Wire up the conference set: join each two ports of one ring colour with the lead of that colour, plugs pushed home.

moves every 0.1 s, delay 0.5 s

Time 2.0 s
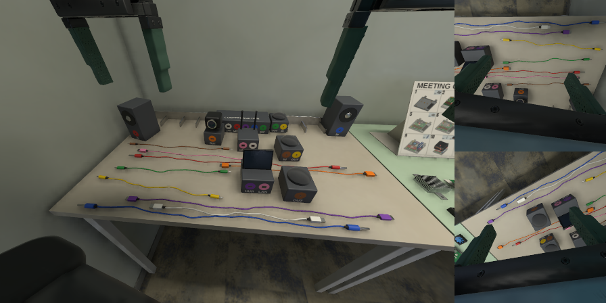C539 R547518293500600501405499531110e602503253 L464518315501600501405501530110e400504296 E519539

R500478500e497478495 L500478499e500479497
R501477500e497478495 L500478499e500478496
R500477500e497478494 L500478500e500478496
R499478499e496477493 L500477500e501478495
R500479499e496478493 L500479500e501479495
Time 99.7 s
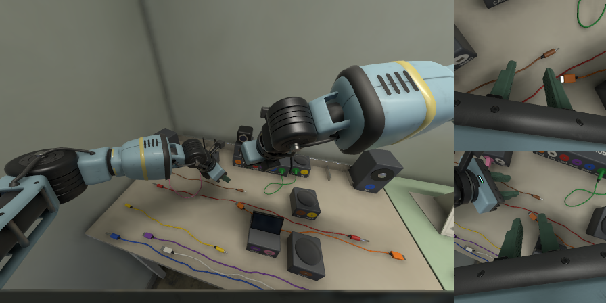C540 R520581333485588546595500531024e601513294 L500624357546585526549500413041e411562302 E500540

L513504499501519499500
L513503499500519499500
L513504499500518499500
L513505499500518499500
L512507499500517498500
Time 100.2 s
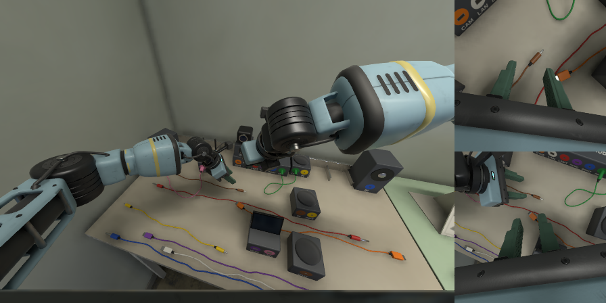C540 R520581333485588546595500531024e601513294 L507626357554583509517500401041e418567303 E500540

L508515499500512499500
L504521499500506500500
R500500500 L501515499501502500500
hold
hold
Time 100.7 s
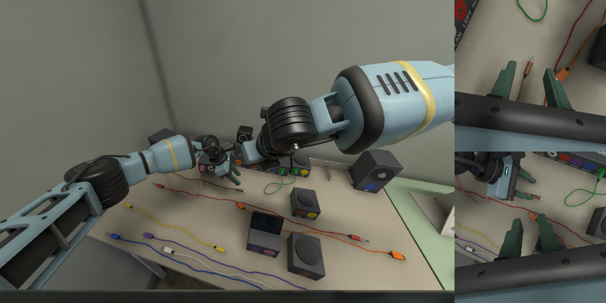C540 R520581333485588546595500531024e601513294 L514628357557582492487499401041e431571305 E500540

hold
L500510500500503500482
L500519499500506500500
L500522498499506500500
L500519499500504500500
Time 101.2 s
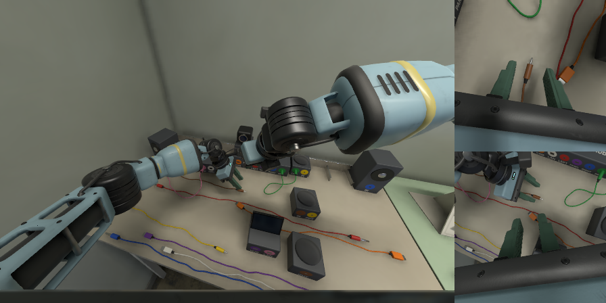C540 R520581333485588546595500531024e601513294 L515633356556582489481500402041e435574304 E500540

L500516499500502500500
L500513499
L499507500
L500503500
hold
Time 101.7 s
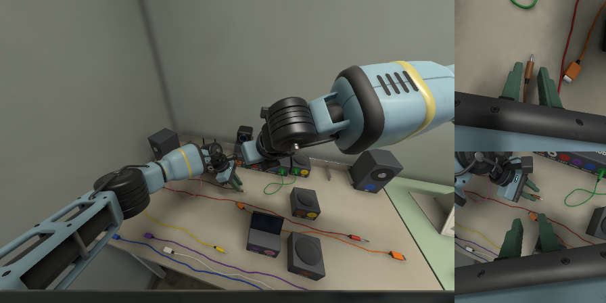C540 R520581333485588546595500531024e601513294 L514641356555582485474500404023e441578303 E500540

hold
L500502500500500500477
hold
hold
hold
hold
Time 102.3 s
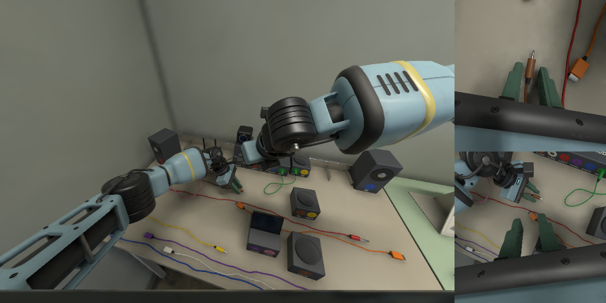C540 R520581333485588546595500531024e601513294 L515645356556582485473500404023e444580302 E500540

hold
R507503499500505500521e501497498 L500491499
R515507497500510500500e504496496 L498479499
R522510494501514500500e507500496 L492470499
R526513493501517500500e509504497 L483472496500499500500
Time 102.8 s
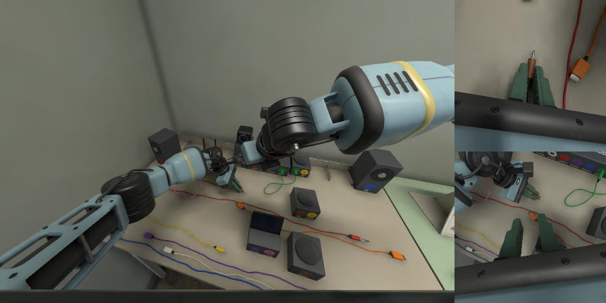C540 R520581333485588546595500531024e601513294 L515645356556582485473501404010e443580302 E500540

R528515493501518500500e509505497 L469477493500498500500
R528514493501518500500e508504497 L458482490500497500500
R528514492500518499500e508504497 L452485488500497500500e445490491
R528514492500519499500e507506498 L451488487499497500500e448490487
R528512493501519500500e506506498 L451484489
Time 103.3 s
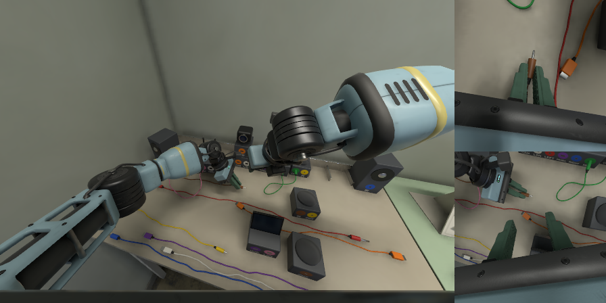C540 R530586330495587549600500509045e604513292 L509633354555582485474500403009e433575304 E500540

R529515492501518500500e508507498 L451488487499498500500
R529514492501518499500 L452487488500497500500
R528513491501518499500 L454487489500497500500
R528514491500518499500 L462489491500498500500
R528514491500518499500 L472492493499498500500
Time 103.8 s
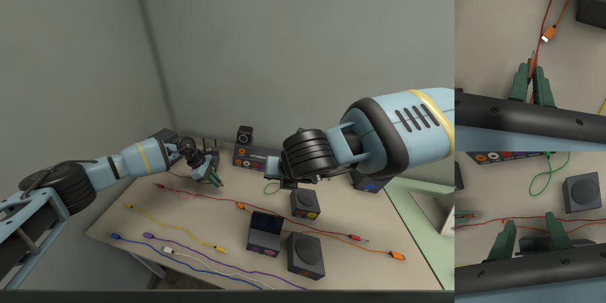C540 R545594327512586549597500475045e608516291 L484626347556582488479500402010e405570298 E500540

R529514492501518499500e508507497 L486496496
R528514492501518499500e508509497 L496499499
R528514491500519499500e512519497
R528514491500519499500e515522495
R528514491501518499500
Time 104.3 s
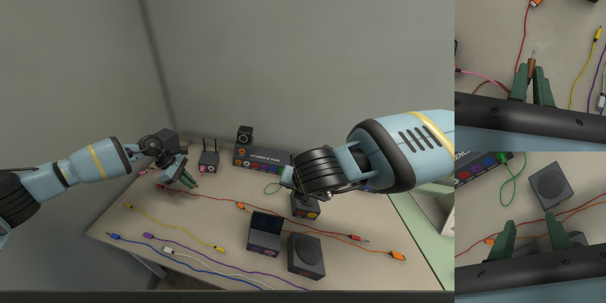C540 R561601322529585543583500444045e614521289 L464620342557582491484500401010e387566287 E500540

R527513491501518499500e515518492
R527515490500518499500e516522491
R527514490500518499500
R527513490501518499500
R527514490500518499500
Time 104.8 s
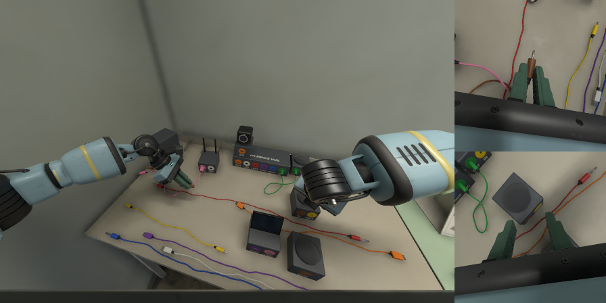C540 R576608318543584532559500419045e620530287 L464620342557582491484500401010e386566287 E500540

R527513490500518499500
R526513490500518499500
R526514490500518499500
R526514490500518499500
R527514490500518499500e512515485
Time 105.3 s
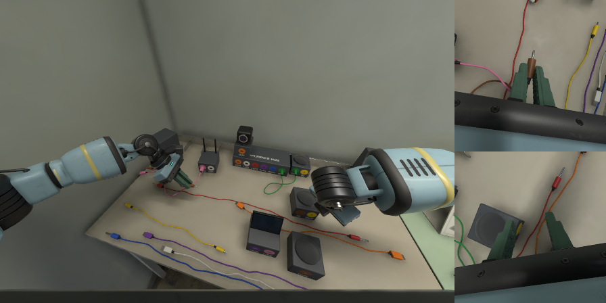C540 R589615313552584517532500405045e628538282 L464620342557582490484500401010e386566287 E500540

R526514490500518499500
R525515490500518499500
R523517491500516499500
R516521493500511499500
R508522497500505499500
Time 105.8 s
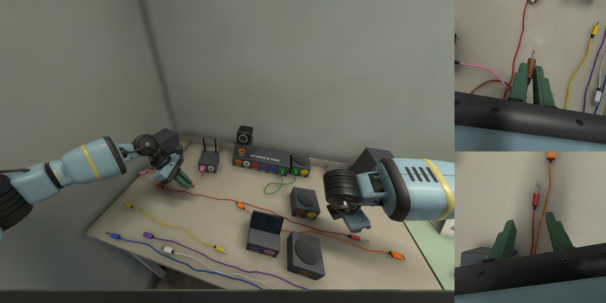C540 R603623308556583499498500400045e634544275 L464620342557582491484500401010e386566287 E500540

R502515499
R500505500500501500500
R499500500
hold
R500502501500499500478
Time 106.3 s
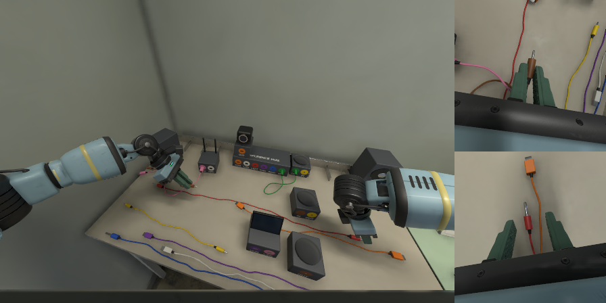C540 R613633304555582485474500403045e636550271 L464620342557582491484500401010e386566287 E500540

R501509504500500500500
R503517507e497512504
R503520508500501500500e497517503
R502520506
R501517504
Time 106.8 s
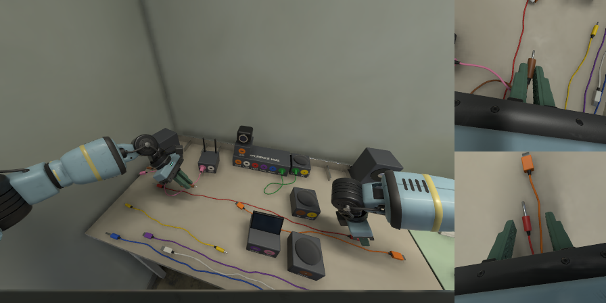C540 R614635304555582485474500404034e636551272 L464620342557582491484500401010e386566287 E500540

R500513501
R500507500
R500503500
hold
R500501500500500500477
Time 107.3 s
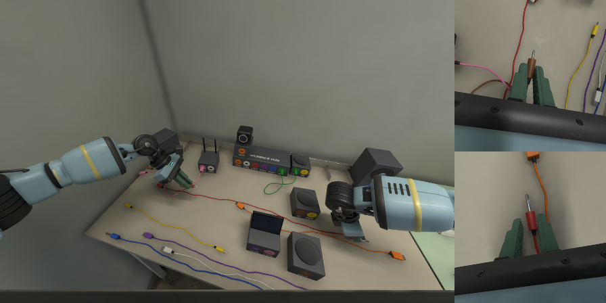C540 R615644307555582484472500404023e634557274 L464620342557582491484500401010e386566287 E500540

hold
hold
hold
hold
hold
R500489499
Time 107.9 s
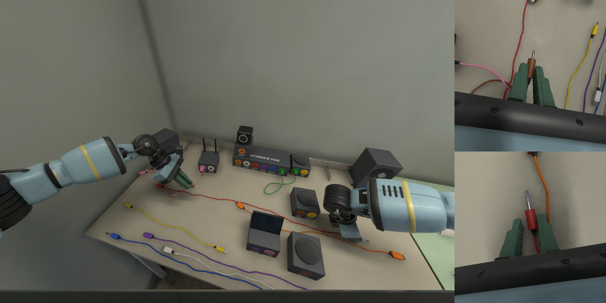C540 R615646308555582484472500404014e633558275 L464620342557582491484500401010e386566287 E500540

R500477499
R498469502500498500500
R496466504500494500500 L499500500
R493463508500489500500
R491462512500485500500e502482498
R489463514500482500500
R488464514500482500500
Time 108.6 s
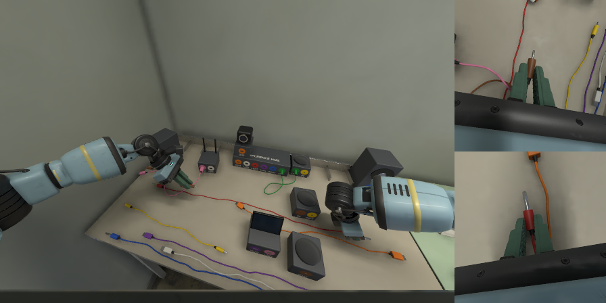C540 R615639307555582485473500404014e635555272 L464620342557582491484500401010e386566287 E500540

R486469515500482500500
R482474517500482499500
R477483520500482499500
R472490522500482500500
R467499525500482500500
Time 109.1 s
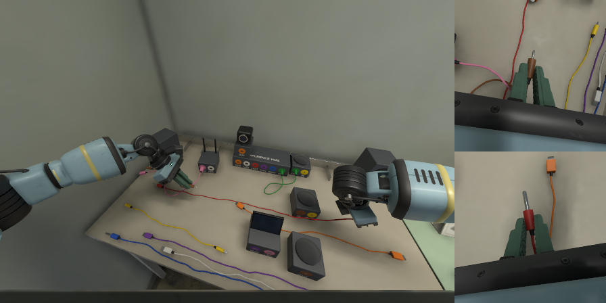C540 R609618313557582501501500400014e637546270 L464620342557582490484500401010e386566287 E500540

R462506528500482500500e477496529
R459511530500482500500e473499531
R458514530500482501500e472502529
R457516529500481501500
R457515530500481500500
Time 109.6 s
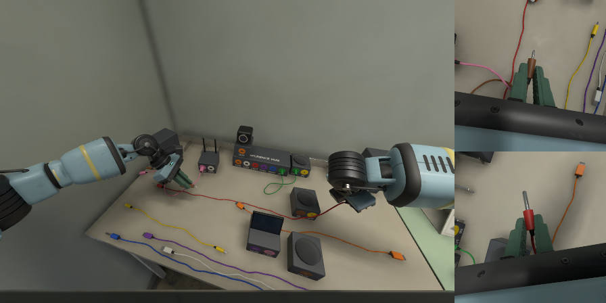C540 R598609323555582518531500405014e631543278 L464620342557582490484500401010e386566287 E500540

R457514530500482500500
R457515530501482501500
R456515529501482501500e470506518
R456514529500482500500e468505517
R456514529500482500500e469507515
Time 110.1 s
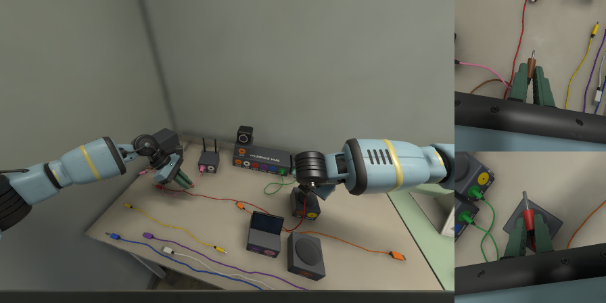C540 R575616338546582535561499421014e615544294 L464620342557582490484499401010e386566286 E500540

R457516529500482501500e471510513
R458516529501482501500
R461515529501483500500
R471516525500487500500
R484516521500492500500
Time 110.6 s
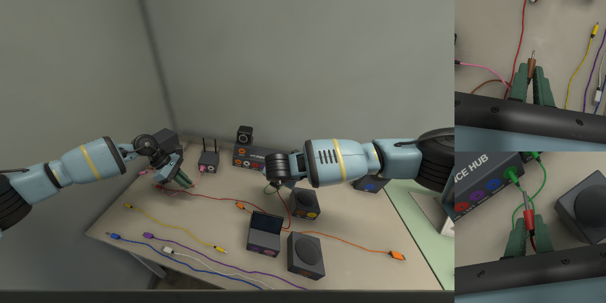C540 R551624354532582548584499446014e598549304 L464620342557582491484500401010e386566287 E500540

R495516518501496501500
R501515514
R501510508
R501503503500500500500
hold
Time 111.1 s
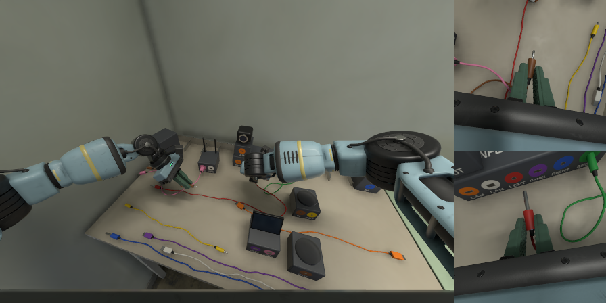C540 R531633368517582555596499471014e584555308 L464620342557582491484500401010e386566287 E500540

hold
hold
hold
hold
hold
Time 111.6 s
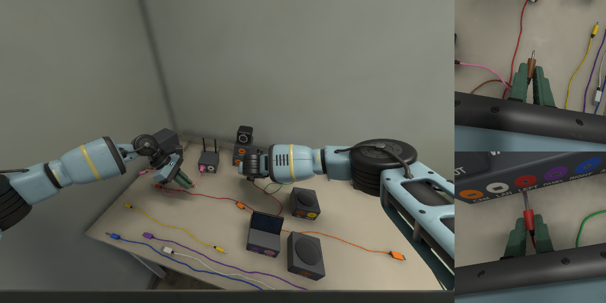C540 R531638373515582556596500474014e582558308 L464620342557582491484500401010e386566287 E500540

hold
R503501504
R506502507
R505501506
R502500502
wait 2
R499501500
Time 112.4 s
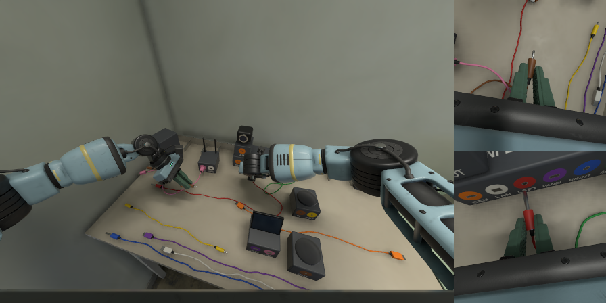C540 R532638375515582556596500474014e583559308 L464620342557582491484500401010e386566287 E500540

hold
hold
hold
R501500505
R502500509
R502500511
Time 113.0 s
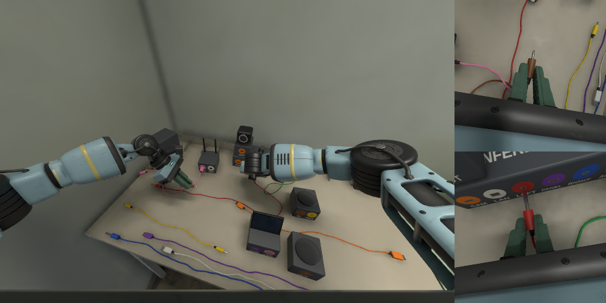C540 R532638375515582556596500474014e583559308 L464620342557582491484500401010e386566287 E500540

R503500512
R504501513500500500500e494499501
R503500511e494498502
R505499515
R506499515502501499500
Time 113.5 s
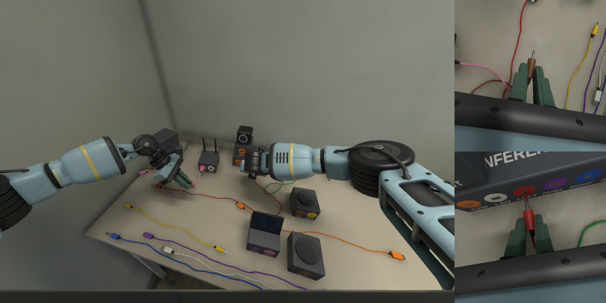C540 R533638378515582556596500473014e582560308 L464620342557582491484500401010e386566287 E500540

R508499515503501499500
R509499517504501499500
R510498518
R510498517
R509498514
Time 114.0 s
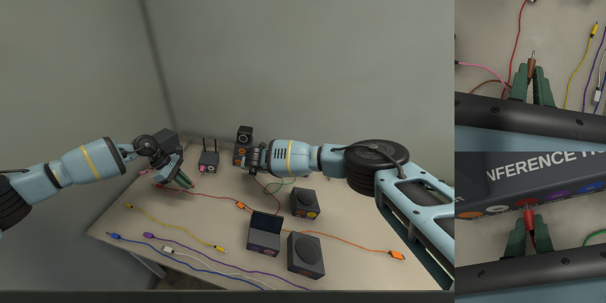C540 R534638382516583554596500473014e579559309 L464620342557582491484500401010e386566287 E500540

hold
hold
hold
R505499507503501499500
R502500503502500499500
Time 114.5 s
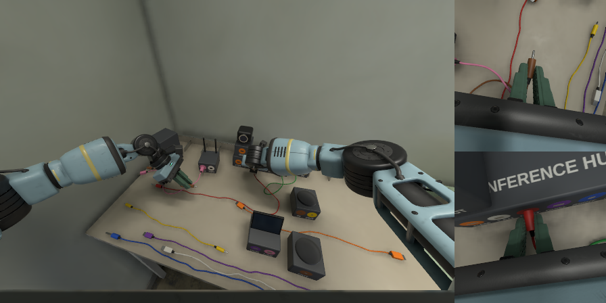C540 R535638385515582555596500473014e579560309 L464620342557582491484500401010e386566287 E500540

R500501500
R498501498501500500500
hold
R498501498
hold
hold
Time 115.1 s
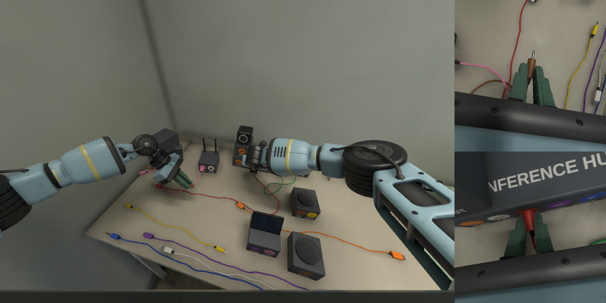C540 R535638384515582555596500473014e579560308 L464620342557582491484500401010e386566287 E500540

R498501498500500500510
hold
R498501498
hold
R500494496
R498485490
R502478483500502500527
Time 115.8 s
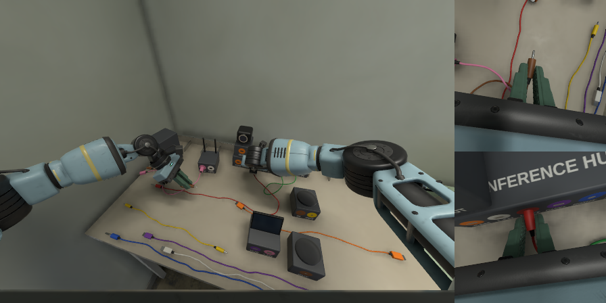C540 R534638383515582555596500473024e579560308 L464620342557582490484499401010e386566287 E500540

R510478477500506500500
R522481472500510500500
R534485468500514500500e529484492
R542488466500517500500
R544489466499518500500
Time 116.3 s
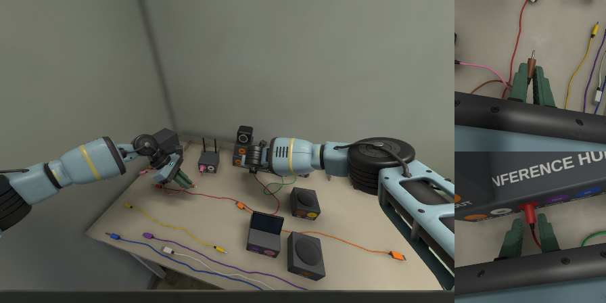C540 R534633379516582555596500472024e583556308 L464620342557582491484500401010e386566286 E500540

R544490465499518500500
R544489465499519499500
R545489465500519499500e530491482
R545489465500518500500e530491480
R544491465499518500500e531494478
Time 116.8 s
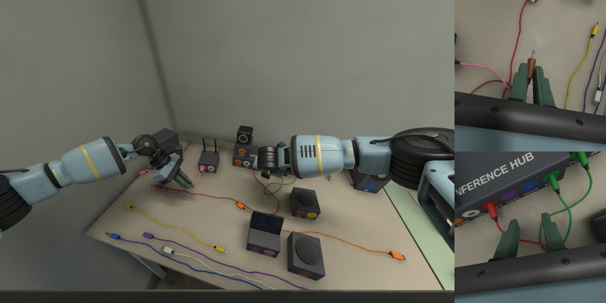C540 R554624361531582549584501446051e599549303 L464620342557582490484500401010e386566287 E500540

R544494464499519500500e530498477
R544496464499519500500e529499474
R544499464500519499500e528500472
R544501464500518499500
R543505463499518500500
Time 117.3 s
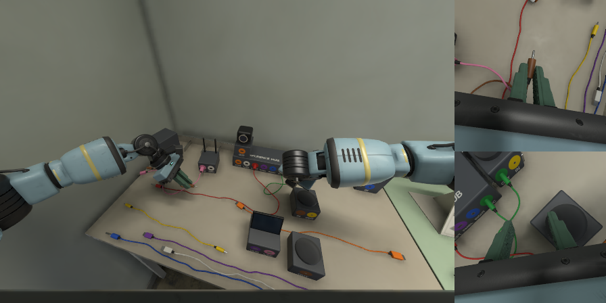C540 R578618342545582536562501421051e616545293 L464620342557582490484499401010e386566287 E500540

R543507464499518500500
R542508464500518500500
R542509464500518500500
R542510465500518500500
R541510464499518499500
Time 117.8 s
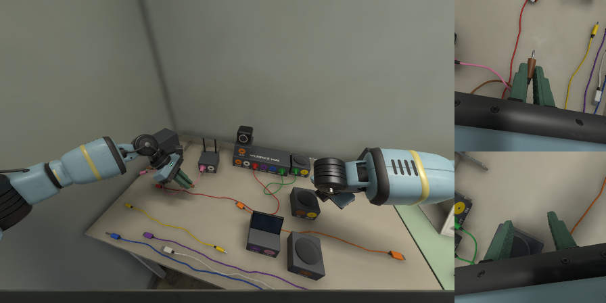C540 R602619323554582518532500405051e632546277 L464620342557582490484499401010e386566287 E500540

R541509464499518499500
R540510465500518500500
R539512466500517500500
R531516473500513500500
R518521484500508500500
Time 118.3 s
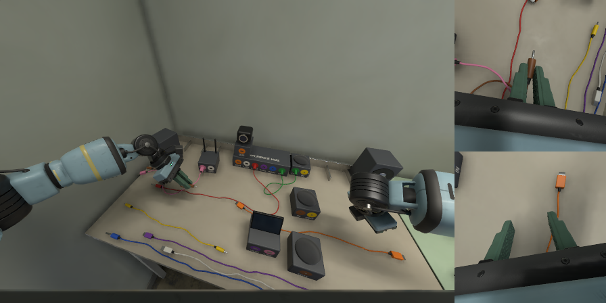C540 R623624306557582501502500400051e644550257 L464620342557582491484500401010e386566287 E500540

R508519494
hold
hold
R499500500500500500500
hold
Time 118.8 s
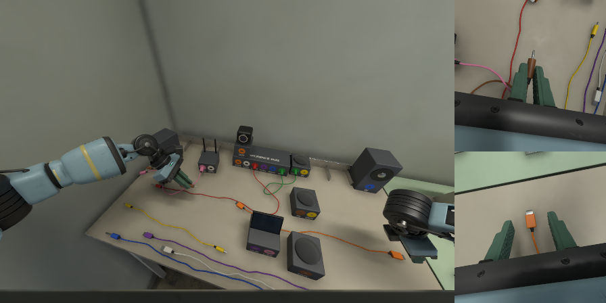C540 R640632291555582486476500403051e648552241 L464620342557582491484500401010e386566287 E500540

hold
hold
R500509503500500500481
R500519506500501500500
R501522507
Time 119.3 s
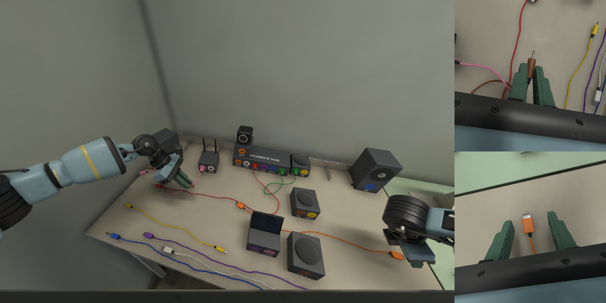C540 R641634291555582486475500403051e648552242 L464620342557582491484500401010e386566287 E500540

R501520505
R500517503
R500513500
R500507500
hold
hold
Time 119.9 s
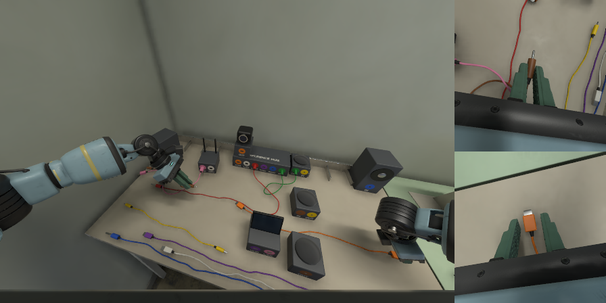C540 R641643293555582485474500403032e646554248 L464620342557582490484499401010e386566287 E500540

R500501500500500500469
hold
hold
hold
hold
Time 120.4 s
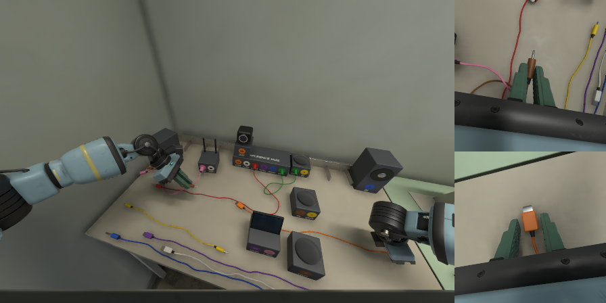C540 R641646294555582485474500403032e646555250 L464620342557582491484500401010e386566287 E500540

hold
R500490500
R499477500
R497468503500497500500
R493466506500494500500
R488464512500489500500
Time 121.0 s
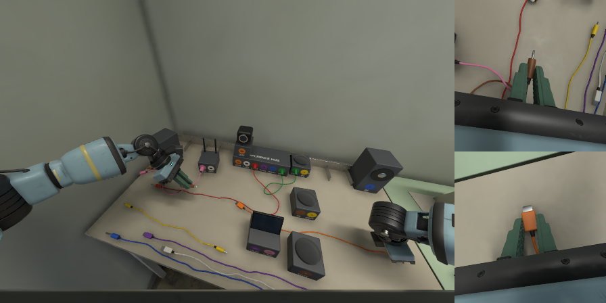C540 R641646293556582485474500403019e646555250 L464620342557582490484499401010e386566287 E500540

R483463517500484500500
R480463519500482500500
R479465519500481499500
R475469521499481499500
R470474524500482500500
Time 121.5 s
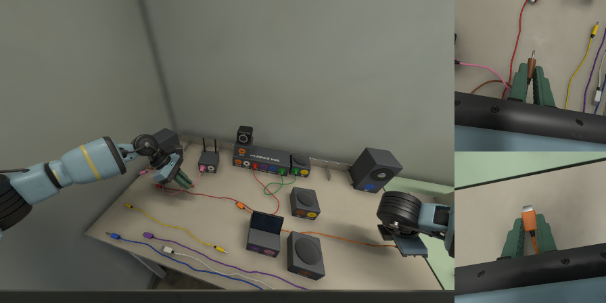C540 R638630296556582491483500401019e647552244 L464620342557582491484500401010e386566287 E500540

R464482528500482500500
R459491530500483500500
R455500531500485500500e484495544
R455506531500486501500e480496545
R455509530500487500500
